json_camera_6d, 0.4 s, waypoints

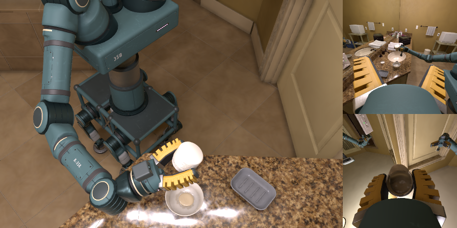R 33 101 677, 89 -44 -14, -31 -79 54, 49. L 300 -365 769, -55 72 -42, -83 -40 39, 87. Camera 890, 2 -57 -82
{"right": {"position": [0.033, 0.101, 0.677], "rotation": [0.348, 0.431, 0.833, -0.308, -0.786, 0.536], "gripper": 0.049}, "left": {"position": [0.300, -0.365, 0.769], "rotation": [-0.113, -0.565, -0.818, -0.827, -0.403, 0.392], "gripper": 0.087}}

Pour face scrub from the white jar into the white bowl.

{"right": {"position": [0.035, 0.058, 0.618], "rotation": [0.340, 0.435, 0.834, -0.311, -0.785, 0.536], "gripper": 0.040}, "left": {"position": [0.301, -0.366, 0.770], "rotation": [-0.112, -0.566, -0.817, -0.827, -0.403, 0.392], "gripper": 0.087}}
